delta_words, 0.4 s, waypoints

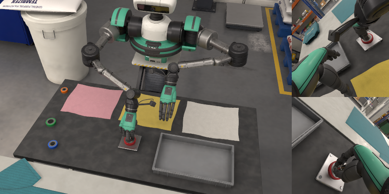R -62 1138 969, 0 100 0, -23 0 -97, 11, tips 15 31 124, 23 51 125, 6 64 125, -10 40 67, -21 39 60. L 99 1046 1067, 0 100 0, 24 0 97, 96, tips 15 12 123, 21 -106 124, 4 -106 125, -13 -107 122, -28 -104 102. Base. Camera 1193, 1 67 74, 100 -1 0

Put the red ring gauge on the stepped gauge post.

R right 0 open 34t500484500i501527500m500515499r500500499l500500500 L right 0 B500500500
